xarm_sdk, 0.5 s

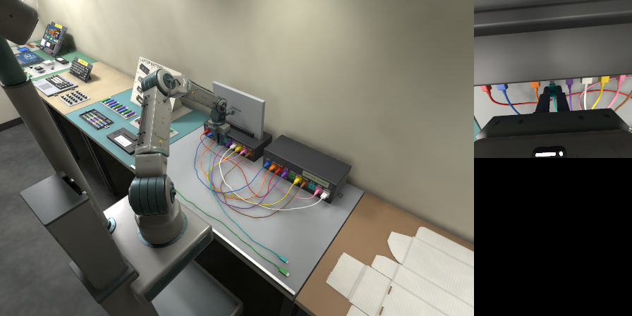R 597 233 55, 0 -1 -100, -1 -100 1, 12. Base. Camera -180 -532 890, 58 49 -66, 64 -77 -1
arm.set_servo_cartesian([596.6, 232.6, 55.2, 179.5, 0.1, -0.6])
arm.set_gripper_position(92)
base.move(0.0, 0.0, 0.0)

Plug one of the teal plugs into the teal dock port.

arm.set_servo_cartesian([603.9, 232.5, 53.0, 179.6, 0.0, -0.7])
arm.set_gripper_position(0)
base.move(-0.1, 0.0, 0.0)
